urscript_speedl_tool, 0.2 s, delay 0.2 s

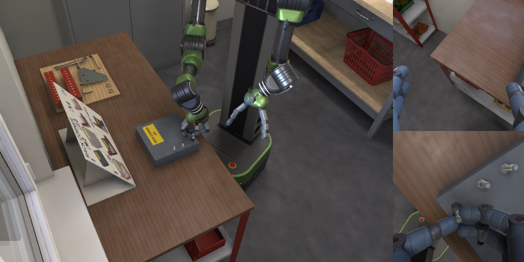R 35 1152 1012, -13 99 -5, -99 -13 -4, 0, tips 0 -9 129, 12 9 131, -12 5 130. L 232 1016 934, -26 77 -59, -85 11 52, 126, tips 0 75 145, 12 -74 147, -12 -74 147. Base. Camera 1229, 3 74 67, 100 -4 0

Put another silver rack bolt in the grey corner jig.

speedl(in_tool([0.000, -0.003, 0.017, -0.01, 0.01, 0.01]), a=5) # right
rq_move(255) # right
set_thumb([0.000, 0.000, 0.000]) # right
set_index([0.000, 0.000, 0.000]) # right
set_middle([0.000, 0.000, 0.000]) # right
speedl(in_tool([0.000, 0.000, 0.000, 0.00, 0.00, 0.00]), a=5) # left
rq_move(0) # left
set_thumb([0.000, 0.000, 0.000]) # left
set_index([0.000, 0.000, 0.000]) # left
set_middle([0.000, 0.000, 0.000]) # left
set_base([0.000, 0.000, 0.00])
